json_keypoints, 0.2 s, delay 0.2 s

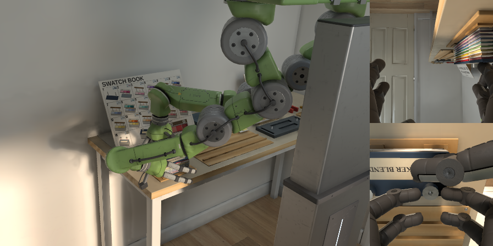R 451 215 50, 7 0 -100, -6 100 0, 23, tips 18 -20 130, 18 20 131, -18 20 130, -18 -19 130. L 322 214 73, 8 -91 -40, 100 7 3, 126, tips 18 72 147, 18 -72 147, -18 -71 147, -18 71 147. Base. Camera -591 863 711, 74 -55 -39, -58 -82 4
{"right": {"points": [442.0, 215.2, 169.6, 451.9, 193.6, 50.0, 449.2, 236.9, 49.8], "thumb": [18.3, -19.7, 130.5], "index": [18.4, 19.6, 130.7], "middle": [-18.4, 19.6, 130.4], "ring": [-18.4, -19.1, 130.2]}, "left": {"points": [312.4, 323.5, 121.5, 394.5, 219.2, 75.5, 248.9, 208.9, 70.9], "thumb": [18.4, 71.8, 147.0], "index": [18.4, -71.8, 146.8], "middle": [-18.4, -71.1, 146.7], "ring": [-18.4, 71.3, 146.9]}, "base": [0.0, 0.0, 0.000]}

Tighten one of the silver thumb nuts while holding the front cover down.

{"right": {"points": [442.4, 216.4, 168.8, 455.0, 196.3, 49.2, 446.2, 238.5, 49.0], "index": [18.4, 19.5, 130.8], "middle": [-18.4, 19.4, 130.4], "ring": [-18.4, -19.2, 130.2]}, "left": {"points": [312.7, 322.6, 118.4, 386.2, 217.6, 69.9, 254.0, 208.6, 69.9], "thumb": [22.4, 67.2, 148.4], "index": [18.4, -71.7, 146.9], "middle": [-18.4, -70.8, 146.8], "ring": [-18.4, 71.2, 147.0]}}
